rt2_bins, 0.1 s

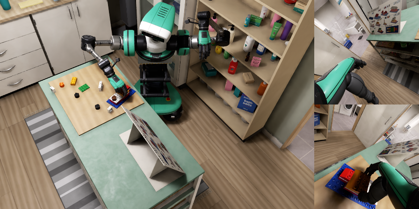R 551 -243 66, -1 0 -100, 67 74 -1, 57, tips 15 9 124, 24 81 125, 7 82 125, -10 43 56, -22 42 51. L 421 277 276, 1 0 -100, -100 0 -1, 96, tips 15 12 123, 21 -106 124, 4 -106 125, -13 -107 122, -28 -104 102. Base. Camera 1761 -92 1412, -63 5 -78, 6 100 1

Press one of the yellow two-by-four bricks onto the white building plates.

0 128 128 128 128 128 128 142 128 128 128 128 128 128 128 128 128 128 128 128 128 128 128 128 128 128 128 128 128 0 128 128 128 128 128 128 128 128 128 128 128 128 128 128 128 128 128 128
